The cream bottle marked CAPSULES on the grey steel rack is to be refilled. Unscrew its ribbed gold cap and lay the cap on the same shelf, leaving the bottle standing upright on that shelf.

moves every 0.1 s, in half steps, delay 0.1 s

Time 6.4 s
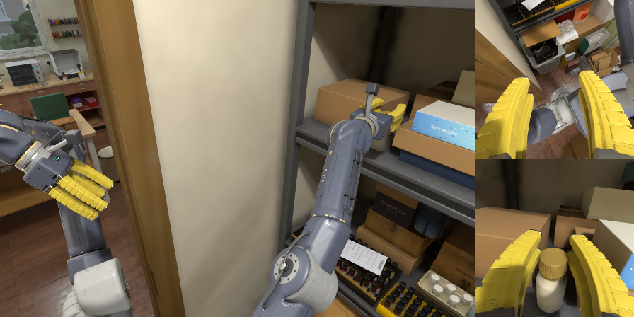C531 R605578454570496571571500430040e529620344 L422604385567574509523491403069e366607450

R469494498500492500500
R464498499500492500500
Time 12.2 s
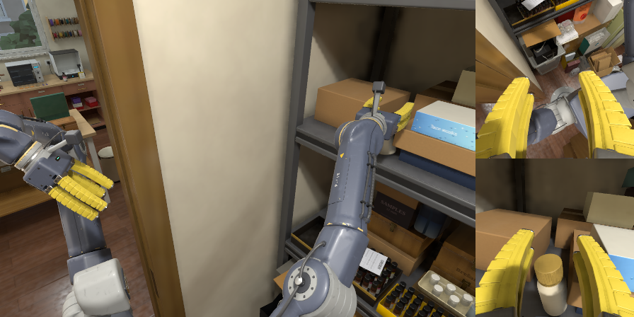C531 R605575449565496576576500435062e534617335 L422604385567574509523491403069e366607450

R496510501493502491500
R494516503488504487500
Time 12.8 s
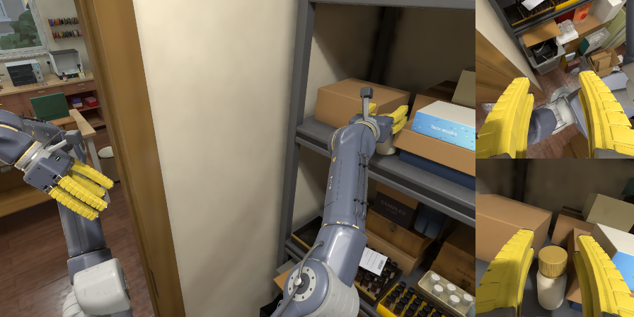C531 R603579450567497574573481434062e533615332 L422604385567574509523491403069e366607450

hold
hold
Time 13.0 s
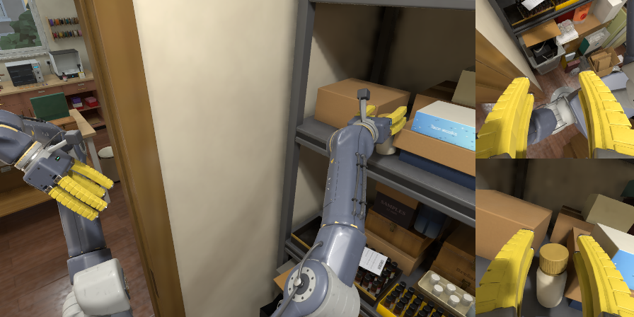C531 R602580450567497574572480434062e533615332 L422604385567574509523491403069e366607450

hold
R500500500500500500474
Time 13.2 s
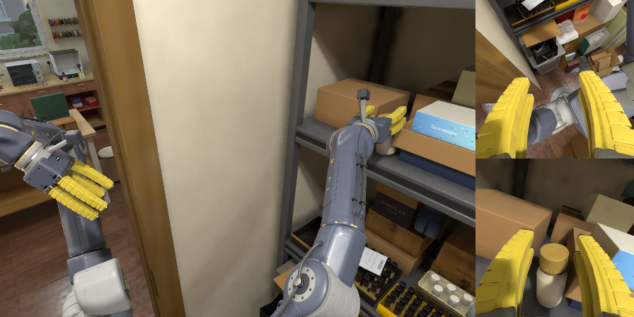C531 R602580450567497574572480434062e533615332 L422604385567574509523491403069e366607450

hold
hold
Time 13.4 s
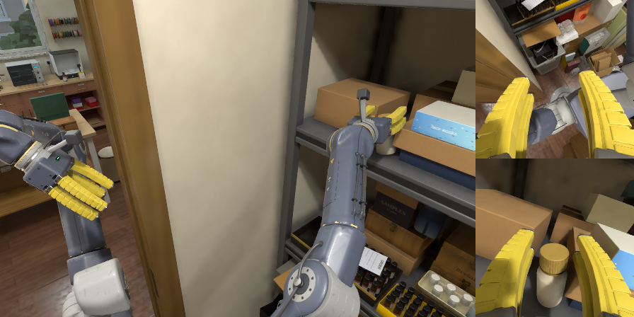C531 R602580450567497574572480434062e533615332 L422604385567574509523491403069e366607450

hold
hold
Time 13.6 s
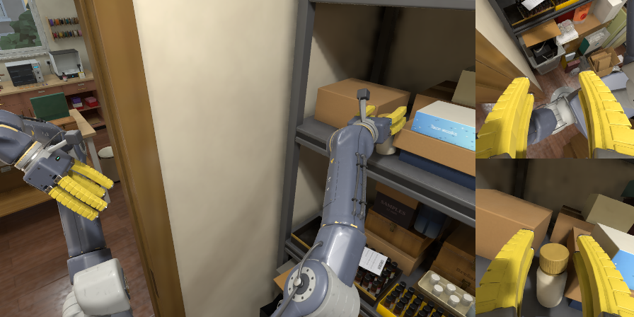C531 R602580450567497574572480434058e533615332 L422604385567574509523491403069e366607450

hold
hold
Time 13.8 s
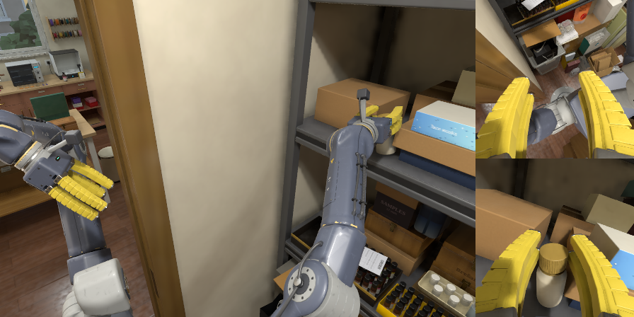C531 R602580450567497574572480434041e533615332 L422604385567574509523491403069e366607450

hold
R498498500
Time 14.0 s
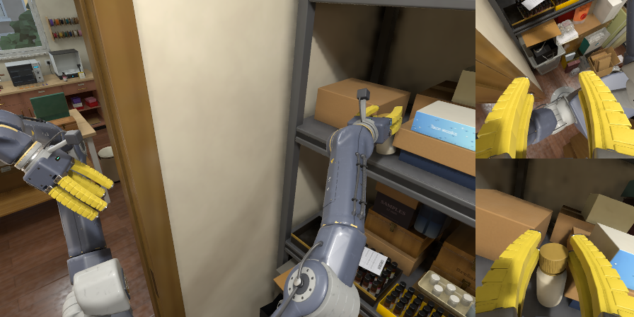C531 R602580450567497574572480434041e533615332 L422604385567574509523491403069e366607450

R496496503
R493494505
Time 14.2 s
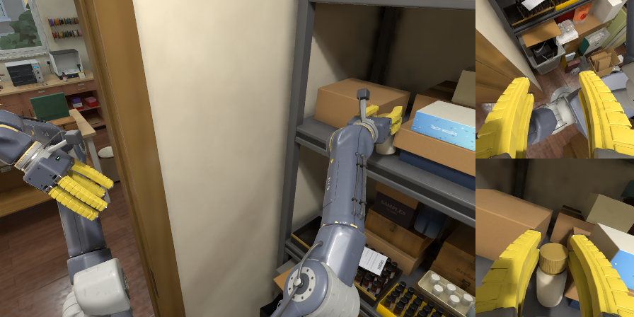C531 R602580450567497574572480434041e533615332 L422604385567574509523491403069e366607450

R491494507
R493494505
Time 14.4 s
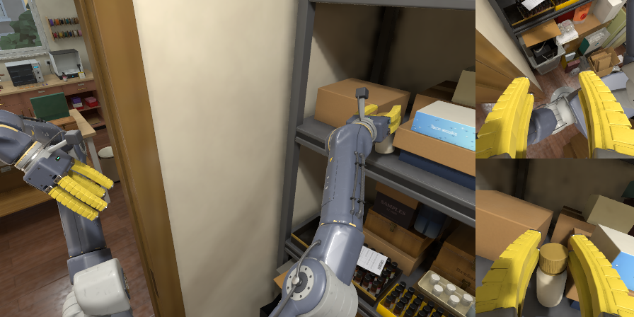C531 R601579451567497574572480434041e533615333 L422604385567574509523491403069e366607450

hold
hold
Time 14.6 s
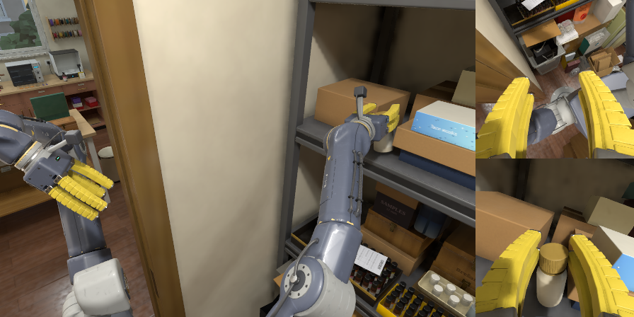C531 R601579451567497574572480434041e532615334 L422604385567574509523491403069e366607450

hold
R494500503503500504500
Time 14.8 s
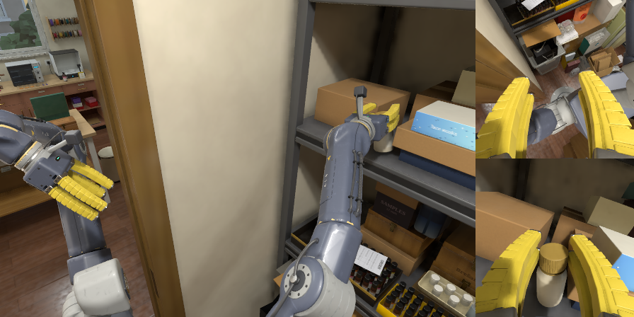C531 R601579451567497574572480434041e532615334 L422604385567574509523491403069e366607450

R491500505505498507500
R487500508506496511500
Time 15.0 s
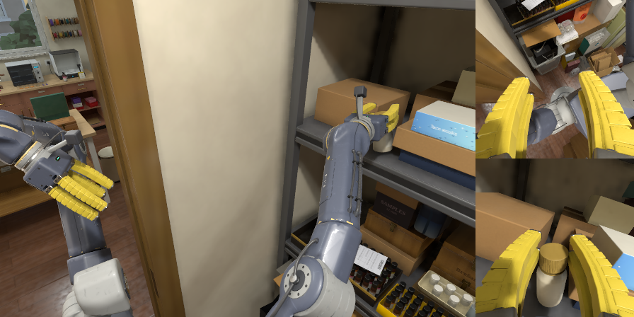C531 R600579452567497574573483434041e532615334 L422604385567574509523491403069e366607450

R485502508508496513500
R483504510510496515500
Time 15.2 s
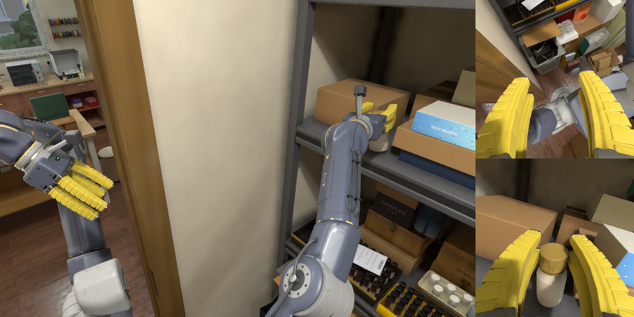C531 R598579453566499575575488435041e532615334 L422604385567574509523491403069e366607450

R483502510510496515500
R487504508508496513500
